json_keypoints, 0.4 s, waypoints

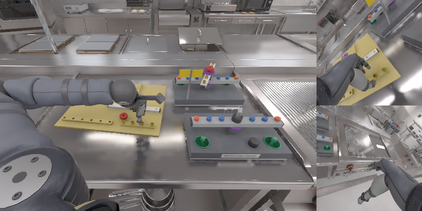R 458 -329 350, 0 0 -100, 100 0 0, 96, tips 15 -12 123, 21 106 124, 4 106 125, -13 107 122, -28 104 102. L 412 408 61, 0 0 -100, -84 -54 0, 23, tips 15 -20 125, 15 -73 126, 7 -43 74, -10 -40 66, -22 -40 58. Base. Head 41 39. Camera 114 57 499, 58 51 -64, 66 -75 0
{"right": {"points": [458.2, -328.6, 470.3, 400.1, -328.6, 350.3, 516.1, -328.6, 350.3], "thumb": [14.9, -12.0, 123.1], "index": [21.1, 105.6, 124.2], "middle": [3.9, 106.3, 125.3], "ring": [-12.6, 106.7, 121.6], "little": [-28.1, 104.4, 102.2]}, "left": {"points": [412.1, 408.3, 181.3, 393.5, 396.3, 61.4, 430.0, 420.0, 61.3], "thumb": [14.6, -19.7, 124.5], "index": [14.9, -73.4, 125.8], "middle": [6.5, -43.0, 73.7], "ring": [-9.9, -40.4, 65.6], "little": [-21.9, -39.9, 58.4]}, "base": [0.0, 0.0, 0.000], "head": [0.723, 0.689]}

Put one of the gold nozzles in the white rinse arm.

{"right": {"points": [458.0, -328.8, 470.3, 400.0, -328.8, 350.3, 516.0, -328.8, 350.3]}, "left": {"points": [410.8, 408.8, 166.2, 395.9, 399.1, 46.3, 424.6, 417.8, 46.1], "thumb": [14.6, -25.7, 124.5], "index": [14.9, -66.4, 125.8], "middle": [6.5, -43.2, 73.5], "ring": [-9.9, -40.5, 65.4], "little": [-21.0, -38.7, 59.7]}}
